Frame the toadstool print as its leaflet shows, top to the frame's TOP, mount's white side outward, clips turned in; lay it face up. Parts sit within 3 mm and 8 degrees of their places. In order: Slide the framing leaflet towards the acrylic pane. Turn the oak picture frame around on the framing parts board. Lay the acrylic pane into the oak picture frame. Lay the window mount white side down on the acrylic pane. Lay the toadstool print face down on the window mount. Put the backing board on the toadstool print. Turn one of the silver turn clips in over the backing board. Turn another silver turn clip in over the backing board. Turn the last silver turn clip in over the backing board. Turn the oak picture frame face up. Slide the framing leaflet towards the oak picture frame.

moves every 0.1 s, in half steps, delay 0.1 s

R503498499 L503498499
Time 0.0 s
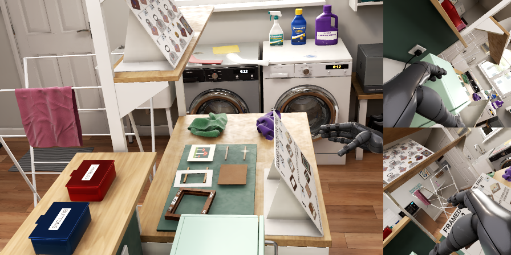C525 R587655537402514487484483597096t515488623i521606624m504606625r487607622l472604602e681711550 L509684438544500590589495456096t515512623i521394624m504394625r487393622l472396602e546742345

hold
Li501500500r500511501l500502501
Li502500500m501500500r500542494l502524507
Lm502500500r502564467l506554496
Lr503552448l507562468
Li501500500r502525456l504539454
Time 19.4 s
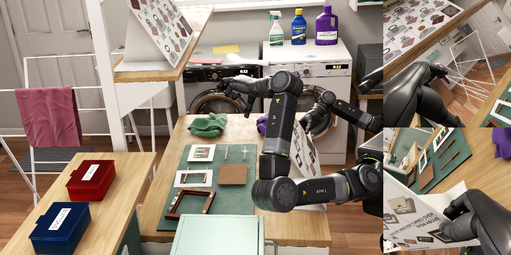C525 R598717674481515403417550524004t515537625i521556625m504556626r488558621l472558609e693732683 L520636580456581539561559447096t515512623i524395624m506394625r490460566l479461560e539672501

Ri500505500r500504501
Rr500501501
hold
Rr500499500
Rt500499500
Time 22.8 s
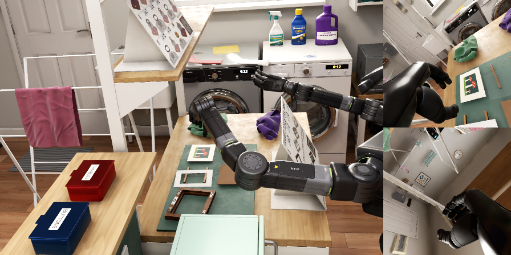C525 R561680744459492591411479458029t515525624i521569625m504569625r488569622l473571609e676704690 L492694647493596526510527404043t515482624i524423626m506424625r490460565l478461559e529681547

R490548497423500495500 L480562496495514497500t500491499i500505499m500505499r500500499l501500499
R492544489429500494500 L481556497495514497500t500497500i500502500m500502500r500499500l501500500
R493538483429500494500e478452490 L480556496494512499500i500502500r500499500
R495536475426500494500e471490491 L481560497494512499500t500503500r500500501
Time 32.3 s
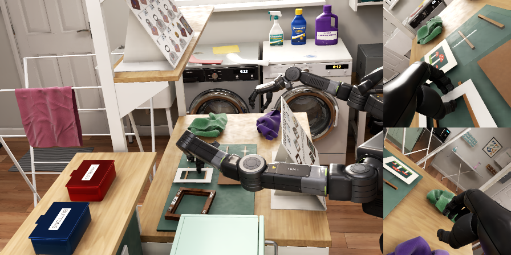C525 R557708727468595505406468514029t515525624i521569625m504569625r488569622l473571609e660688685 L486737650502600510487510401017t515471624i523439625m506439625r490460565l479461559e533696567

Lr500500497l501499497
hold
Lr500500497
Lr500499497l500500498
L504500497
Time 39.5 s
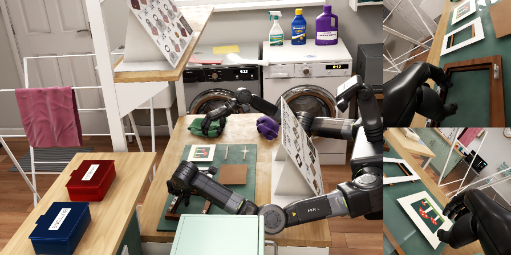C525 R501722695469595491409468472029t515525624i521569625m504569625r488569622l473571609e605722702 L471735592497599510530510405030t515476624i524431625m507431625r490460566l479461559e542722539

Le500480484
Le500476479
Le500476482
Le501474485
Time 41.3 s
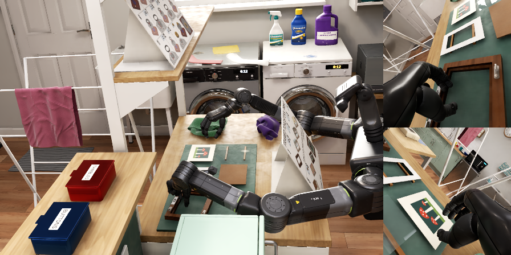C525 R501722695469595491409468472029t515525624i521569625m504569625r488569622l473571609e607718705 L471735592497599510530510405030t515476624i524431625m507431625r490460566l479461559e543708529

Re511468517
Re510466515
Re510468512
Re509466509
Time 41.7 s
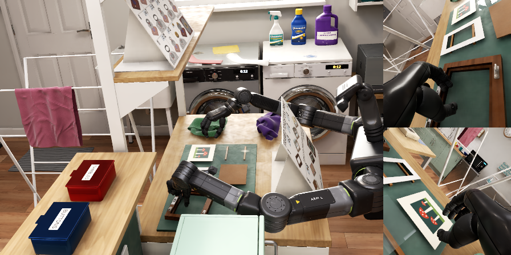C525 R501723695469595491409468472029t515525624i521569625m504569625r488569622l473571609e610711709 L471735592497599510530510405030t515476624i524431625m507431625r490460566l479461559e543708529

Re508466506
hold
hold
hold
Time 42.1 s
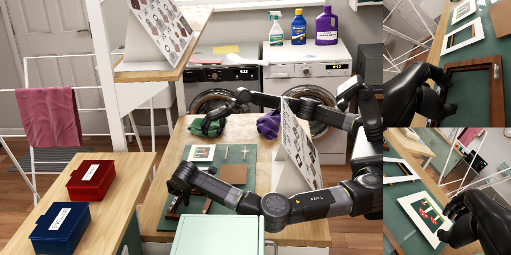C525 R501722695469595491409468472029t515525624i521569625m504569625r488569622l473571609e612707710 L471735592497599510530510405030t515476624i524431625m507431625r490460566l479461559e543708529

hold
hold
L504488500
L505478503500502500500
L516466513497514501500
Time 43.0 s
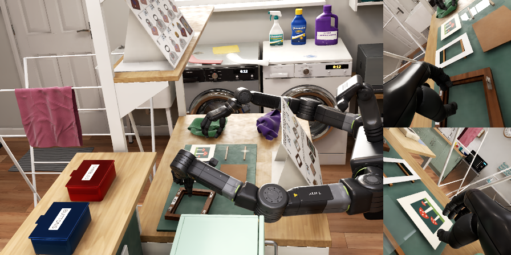C525 R501722695469595491409468472029t515525624i521569625m504569625r488569622l473571609e612707710 L479727600499600507500507400030t515476624i524431625m507431625r490460566l479461559e541703540

L546504550496550500500
L534508534496536500500
L523508521497522501500
L513504509
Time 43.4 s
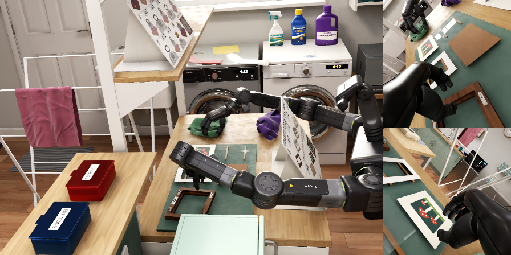C525 R501722695469595491409468472029t515525624i521569625m504569625r488569622l473571609e612707710 L485728608501600504474504404030t515476624i524431625m507431625r490460566l479461559e541702549

hold
L503498499500500500500
hold
hold
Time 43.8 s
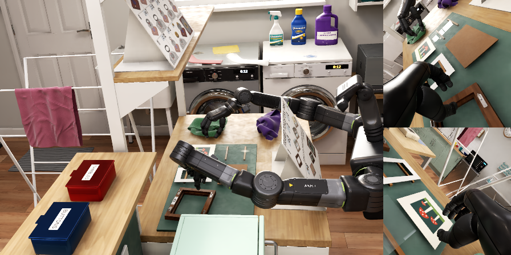C525 R501722695469595491409468472029t515525624i521569625m504569625r488569622l473571609e612707710 L486729609501600504472504404030t515476624i524431625m507431625r490460566l479461559e541702551

hold
L505504498
L505510498
L504520497t500495500i500502500m500502500r500500499l500499499
L504526497t500498500i500501500m500501500r500500501l500499500
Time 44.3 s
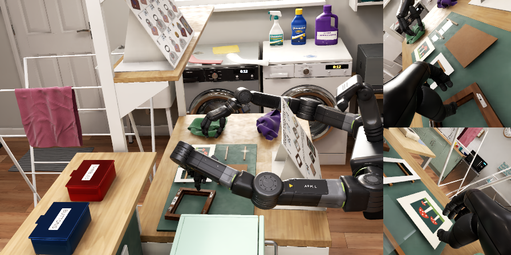C525 R501722695469595491409468472029t515525624i521569625m504569625r488569622l473571609e612707710 L486730609501600504472504404030t515476624i524431625m507431625r490460566l479461559e541704550

L504526497t500497500i500502500r501500500
L503518499t500501500i500501500r500500501
L504508500i501500500
Li500499500
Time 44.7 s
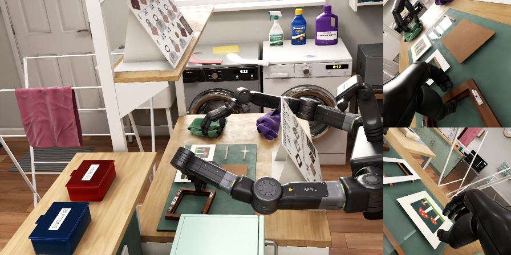C525 R501722695469595491409468472029t515525624i521569625m504569625r488569622l473571609e612707710 L486735608501600504472504404025t515473624i524433625m507432625r490460566l478460559e541706549

hold
Lt500498500i500503500m500502500
Lt500496500i500505500m500504500
hold
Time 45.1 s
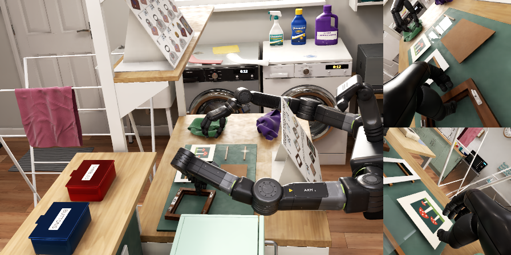C525 R501722695469595491409468472029t515525624i521569625m504569625r488569622l473571609e612707710 L486736608501600504472504404023t515473624i524435625m507434625r490460566l478460559e541707548

Lt500499500i500505500m500504500
Lt500502500i500505500m500504500
Li500505500m500504500
Li499500500m500504500
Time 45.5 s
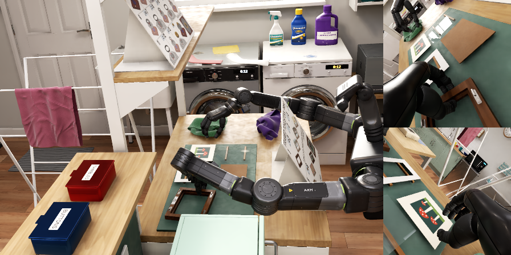C525 R501722695469595491409468472029t515525624i521569625m504569625r488569622l473571609e612707710 L486736608501600504472504404018t515473624i524440626m507439625r490460566l478460559e541707548

Lm500504500
Li500498500m500505500
Lt500496499i500504499m499501499r500500499
Lt501490498i500507498m499502498r500500497l501500498
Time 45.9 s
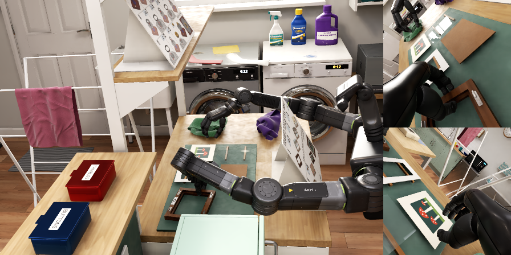C525 R501722695469595491409468472029t515525624i521569625m504569625r488569622l473571609e612707710 L486736608501600504472504404019t515474624i523438626m507442626r490460566l478460559e541707548

Lt501485496i499509497m499504497
Lm500505498r500500497l501500497
Lt501489497i499507498m500506498r500500497
Lr500500497l500500498
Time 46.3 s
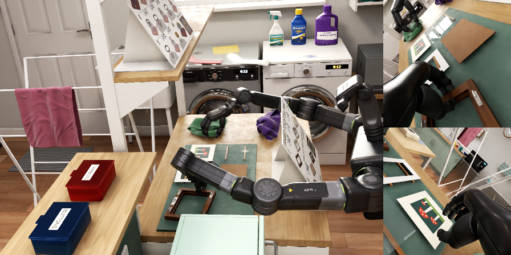C525 R501722695469595491409468472029t515525624i521569625m504569625r488569622l473571609e612707710 L486736608501600504472504404011t515468623i524442625m506442624r490460563l479460557e541707548

Lr500500497l500500498
Lr500500497l500500498
hold
L500500500501496498500r500499497l500499498
L495500502501488498500e500494500
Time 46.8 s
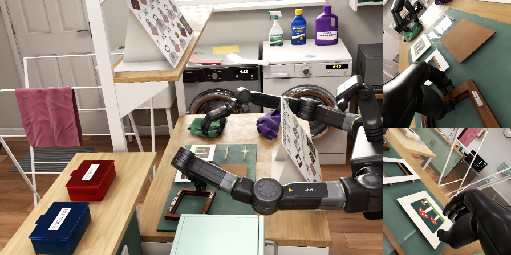C525 R501722695469595491409468472029t515525624i521569625m504569625r488569622l473571609e612707710 L486736608501600504472504404011t515469623i524443625m506442625r490460559l479460554e541707548

L485498503500474500500
L473498504500458500500r500499499l500499498
L464498503502448501500
L461498502502442501500
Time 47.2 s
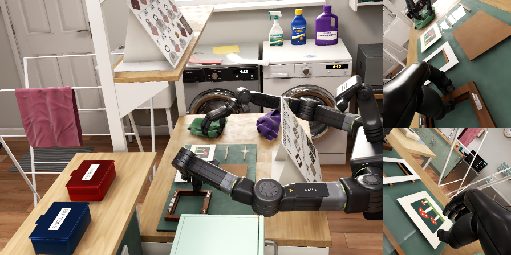C525 R501722695469595491409468472029t515525624i521569625m504569625r488569622l473571609e611707710 L481736609501600504494504400011t514469623i524443625m506442625r490459557l478459552e541706546

L461498497500440500500t503489497r500499499
L462498495500438500500
L461498493501440503500
L461496488501438503500e502488488
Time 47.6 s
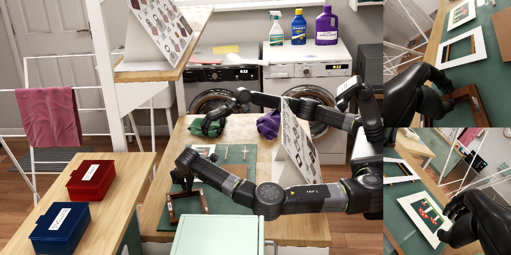C525 R501722695469595491409468472029t515525624i521569625m504569625r488569622l473571609e612707710 L471736609499600504542504409011t513469623i524444625m506441625r490458556l478458551e541706540

L463498485502438501500t505489497r499499500e503484490
L466498482502440501500
L469498481500440500500
L471498478500438500500
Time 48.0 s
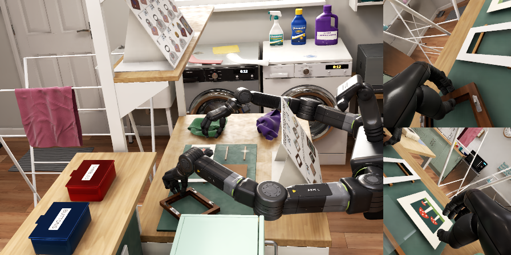C525 R501722695469595491409468472029t515525624i521569625m504569625r488569622l473571609e612707710 L464736606497600503573504432011t514469623i524444625m506442625r490457556l478458551e542703538

L477498476500438500500
L480498473499438502500
L485498474499440502500
L489498474500440500500
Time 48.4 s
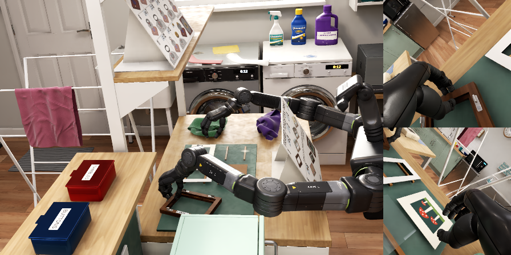C525 R501722695469595491409468472029t515525624i521569625m504569625r488569622l473571609e612707710 L458736600496600501597504474011t514469623i524444625m506442625r490457556l478458551e542700540

L493498471502440501500m499507496e498486524
L495498470500444500500e499486527
L499498477499456502500
L499498486499470502500
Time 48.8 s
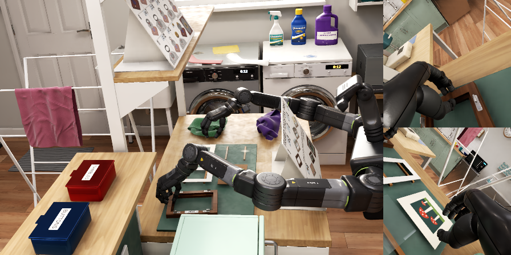C525 R501722695469595491409468472029t515525624i521569625m504569625r488569622l473571609e612707710 L457736594496600500599504510011t514469623i524444625m506442624r490457556l478458551e542698542

L502498492500482500500t502494499i499502499m500503499
Lt501500500i500501500m500501500
Lt500501500i500499500m500499500
Lt500502500i500498500m500499500
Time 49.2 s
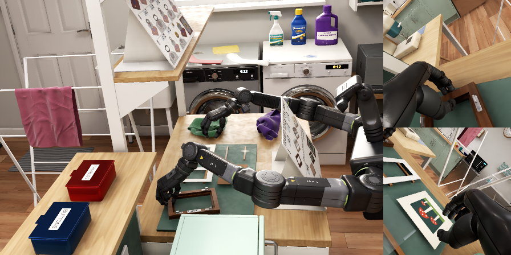C525 R501722695469595491409468472029t515525624i521569625m504569625r488569622l473571609e612707710 L456735593496600499598504521014t514470623i524442625m506440625r490457556l478458551e542697545

Lt500502500i500498500m500498500
Lt500503500i500497500m500497500
Lt501508500i500490500m500492500r500501502l500501503
Lt501509501m500492500r500502506
L503498499r500501505l501502506
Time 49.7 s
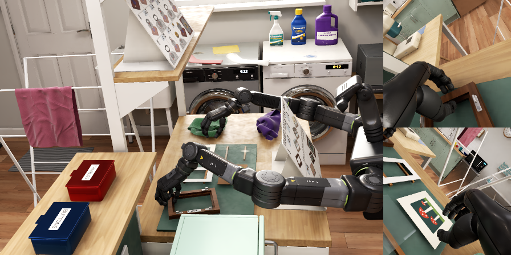C525 R501722695469595491409468472029t515525624i521569625m504569625r488569622l473571609e612707710 L456736593496600499598504521028t515477624i524434625m506433625r490458559l478459553e542697545

Lt500501500i500497500
Lt500497500r500500502l500500503
Lr500500502l500500502
hold
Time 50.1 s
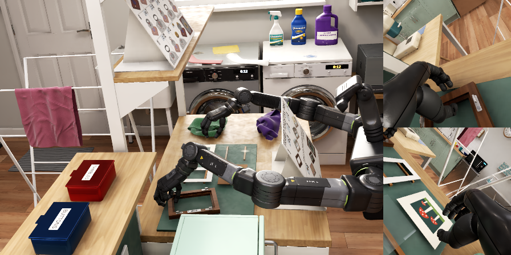C525 R501722695469595491409468472029t515525624i521569625m504569625r488569622l473571609e612707710 L456736593496600499598504521031t515477624i524431625m506431625r490459562l478460557e542697545

Lr500500502
Lr500500502l501500501
Ll501500501
Lr500501501
L501498498r500501501
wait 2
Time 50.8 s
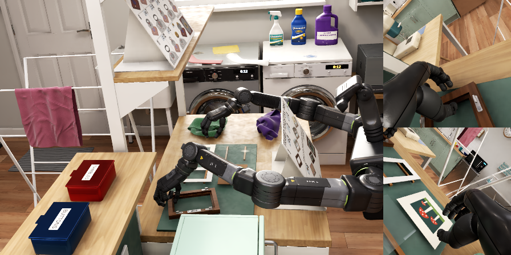C525 R501722695469595491409468472029t515525624i521569625m504569625r488569622l473571609e612707710 L456736593496600499598504521030t515476624i524431625m506431625r490460566l479461559e542697545

hold
L503490499
L503482499
L503468499
L504460502
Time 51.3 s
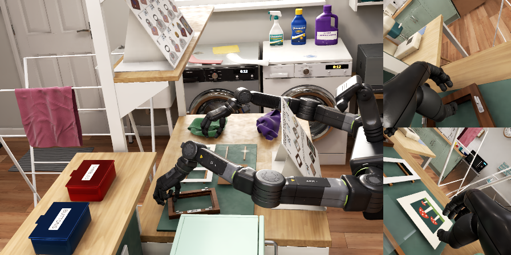C525 R501722695469595491409468472029t515525624i521569625m504569625r488569622l473571609e612707710 L456734593496600499598504521030t515476624i524431625m506431625r490460566l479461559e542697545

L503456506
L503462511
L501472514
L502480513
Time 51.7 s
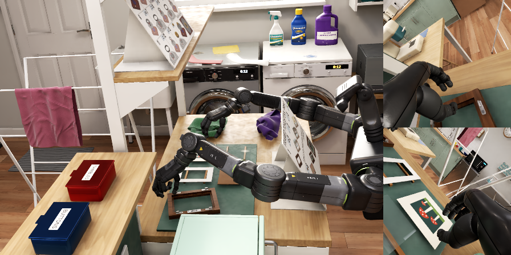C525 R501722695469595491409468472029t515525624i521569625m504569625r488569622l473571609e612707710 L456726594496600499598504521030t515476624i524431625m506431625r490460566l479461559e542694548

L502488508
hold
hold
Li500499501
Lt515495501i501488501m500495502r500500501
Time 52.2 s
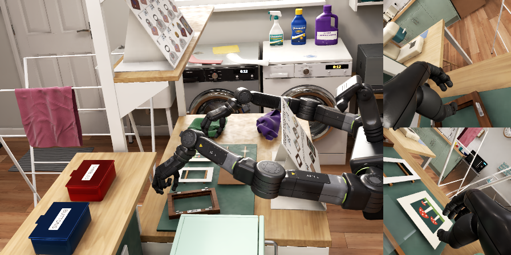C525 R501722695469595491409468472029t515525624i521569625m504569625r488569622l473571609e612707710 L456724596496600499598504521030t515476624i524431625m506431625r490460566l479461559e543693551

Lt540475492i502466497m501476504r500500517l501502505
Lt551455477i502443484m500442496r497473548l497494529
Lt537441461i501444477m499428480r492422547l488460544
Lt503439455i501460476m498448479r493402518l478423525
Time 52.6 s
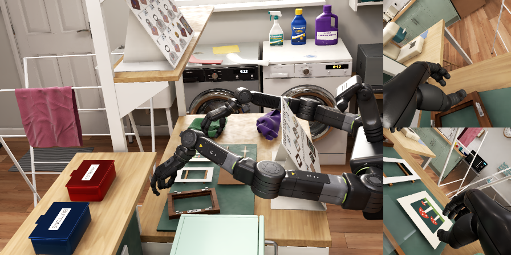C525 R501722695469595491409468472029t515525624i521569625m504569625r488569622l473571609e612707710 L456724596496600499598504521039t553456618i526398623m507405630r490460586l481462568e543693551

Lt490460469m498476484r496424488l482425499
Lt488482487i500496496m499490491l493461489
Lt497501502i496511510m499502501r500490491l499489492
Lt497513510i490540526m499538518r500517510l500506504
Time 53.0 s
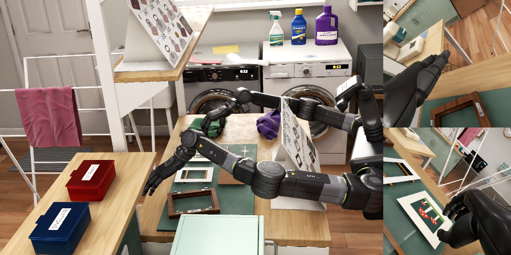C525 R501722695469595491409468472029t515525624i521569625m504569625r488569622l473571609e612707710 L456724596496600499598504521027t560398574i527360601m505351606r483361603l459385592e543693551

Lt489527513i491571526m500588506r504570513l507538512
Lt477540509i495578514m502595470r507597481l516571494
Lt466546496i499552502m502564450r507576455l517567466
Lt476531494m502522461r504533452l507539457
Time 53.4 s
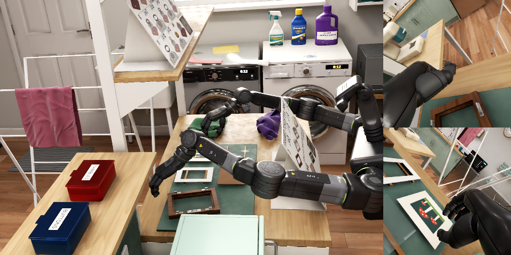C525 R501722695469595491409468472029t515525624i521569625m504569625r488569622l473571609e612707710 L456724596496600499598504521000t548422588i516426629m504435614r486427615l471422604e543693551

Lt484519494i500505499l504509473
Lt494504496i500503499m500501496r500500492l504500491
Rt501500500i500501500 Lt497502499i501506498r500500497l501500497
Rt515506500i501511501m500505502r500501500 Lt498502499m500500499
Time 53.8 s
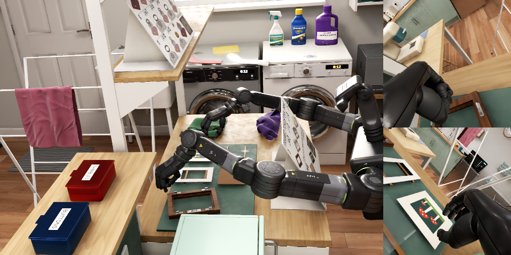C525 R501722695469595491409468472029t515525624i521569625m504569625r488569622l473571609e612707710 L456724596496600499598504521000t522454580i517449625m506457575r490460567l477462561e543693551

Rt539523492i502536497m499524504r499512502l498504500 Lt499502500
Rt550543477i504555486m500558496r498532501l495515499 Li500502500
Rt537557462i505560473m500570482r496561487l490536489 Li499500500
Rt504560455i504538478m501556475r496561476l490543480
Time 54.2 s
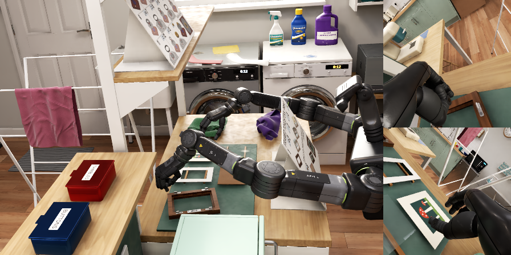C525 R501722695469595491409468472039t552544618i523602623m504594630r487582624l471576610e612707710 L456724596496600499598504521000t521456580i517452624m506457574r490460566l477462560e543693551

Rt489541469i502516488m501525484r497541476l493533479 Li500499500
Rt490518486i500505495m500510491r499510492l498511491
Rt499499502i496492508m500496503r500499500l500502498
Rt498485511i491463523m499463518r501475515l501492507 Li500498501
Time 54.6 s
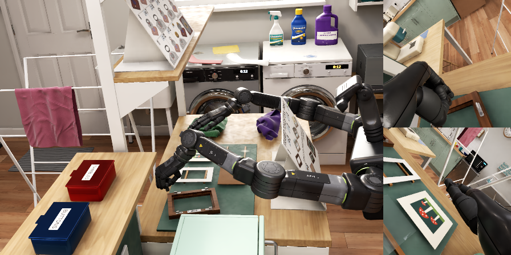C525 R501722695469595491409468472027t559602575i526640601m504648607r483640603l461618590e612707710 L456724596496600499598504521000t521456580i518454624m506457574r490460566l477462560e543693551

Rt488472513i491430527m500413506r504430508l505459514 Li500498501
Rt475460507i495421514m502406470r507407474l513428494
Rt468457496m502435453r506429448l514432468
Rt477469493i501474497r504472452l506461460
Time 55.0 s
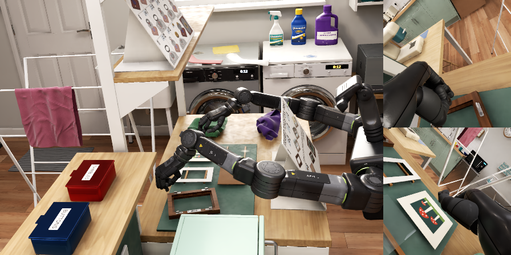C525 R501722695469595491409468472000t542570588i516565628m505553601r488552602l473560598e612707710 L456724596496600499598504521000t521456580i518452625m506457574r490460566l477462560e543693551

Rt485481497i500493499l504490474
Rt494494498i500497499m500499494r500500493l504499491
R502498496t498498498i500498499l502500495 L504498500
R499494486499500502500t499499498i500497499l501501496 L502496508500504504500
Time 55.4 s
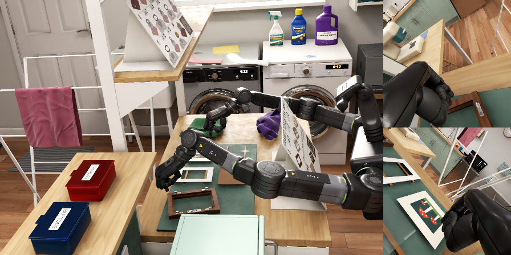C525 R501722695469595491409468472000t523545583i517551625m506543577r490540567l476538564e612707710 L456724596496600499598504521000t521456580i518452625m506457574r490460566l477462560e543693551

R493490467499502506500t499499499i499500500e492494494 L502496522501508507500
R483482439497502510500i500501500e487492486 L501494541501514512500
R476476414498502512500i500501500e480492478 L499494561500518518500
R475476398496504516500 L501496571499522522500
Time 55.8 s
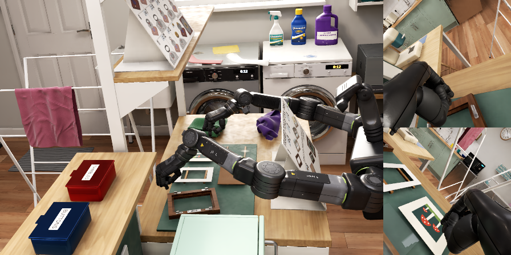C525 R498721688466593490410464474000t522544581i517548624m506543575r490540566l477539560e611706709 L456724601491600500598509515000t521456580i518452625m506457574r490460566l477462560e543693551

R479478396495504518500 L503500574499524522500e499508520
R492490400495504518500i500502501 L508502574499526522500e500506516
R508504409496504516500i500502501 L510504574501526523500e499508515
R526522418496504516500 L513512573502524522500
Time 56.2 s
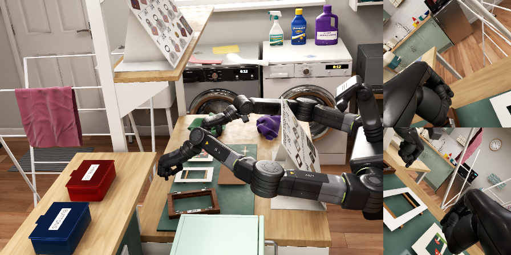C525 R493717665453588489415452478000t522544581i518546624m506543575r490540566l477539560e607705705 L455724618474596502596526496000t521456580i518452625m506457574r490460566l477462560e542694554

R537536431494504515500 L513518564501520519500
R544550444495504513500 L511522551500518516500
R543552457496502512500 L509522539501514512500
R532542474498502508500 L507518522501508507500
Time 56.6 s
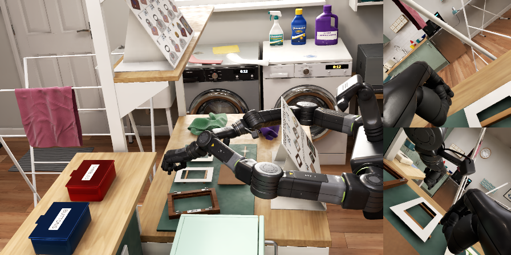C525 R499724652445583488419444481000t522544581i518548625m506543575r490540566l477539560e609712707 L457728630463593507591537484000t521456580i518452625m506457574r490460566l477462560e542697556

R521528486497502505500 L504512509
R512512495 L502506501
L503500499
hold
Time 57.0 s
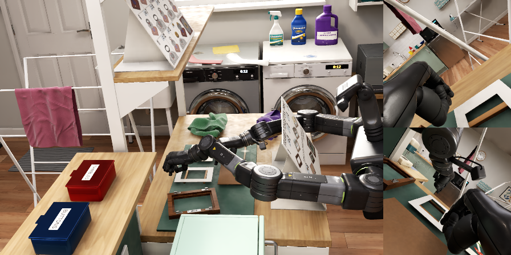C525 R504731648442580487422440483000t522544581i518548625m506543575r490540566l477539560e611721709 L457731633461592508589540481000t521456580i518452625m506457574r490460566l477462560e542699557

hold
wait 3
R501498498
R499498497
hold
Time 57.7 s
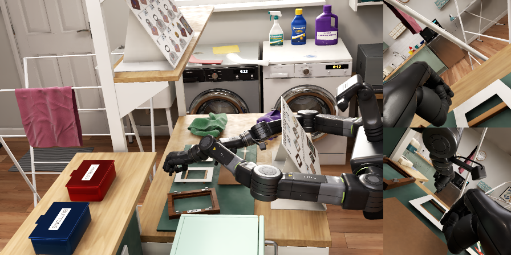C525 R503731648442580487422440483000t522544581i518548625m506543575r490540566l477539560e611721709 L457731633461592508589540481000t521456580i518452625m506457574r490460566l477462560e542699557

hold
hold
R502504501 L503504499
R502512501 L503512499
R502522501 L503522499
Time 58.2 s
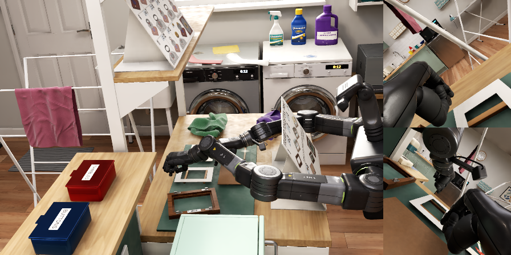C525 R503732648442580487422440483000t522544581i518548625m506543575r490540566l477539560e611721708 L457732633461592509589540481000t521456580i518452625m506457574r490460566l477462560e542699556

R502524501 L503524499
R500518500 L505520498
R496512503 L510510498
R494504508 L515502492
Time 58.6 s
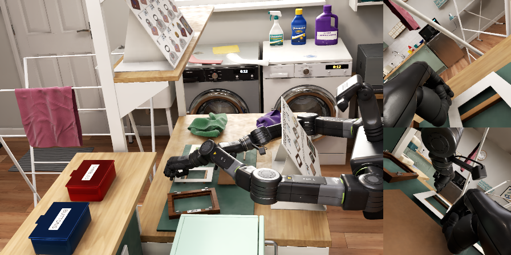C525 R503737649442580487422440483000t522544581i518548625m506543575r490540566l477539560e611724708 L457737633461592509589540481000t521456580i518452625m506457574r490460566l477462560e541702556

R491500518 L520500484
R488496527 L523498474e499492468
R487496534 L527496471
R484496534 L529496470
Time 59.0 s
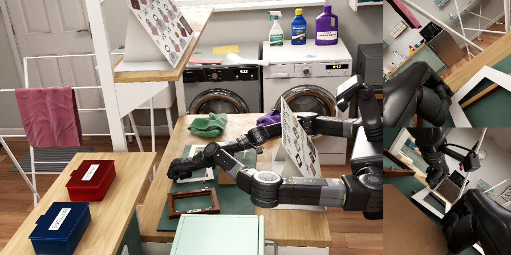C525 R500737653442580487422440483000t522544581i518548624m506543575r490540566l477539560e611724708 L461737629460591509589541481000t521456580i518452625m506457574r490460566l477462560e541701551

R480498533 L533498472
R478498529 L535498473
R475496525e488478493 L536498476
R471496521 L535496478
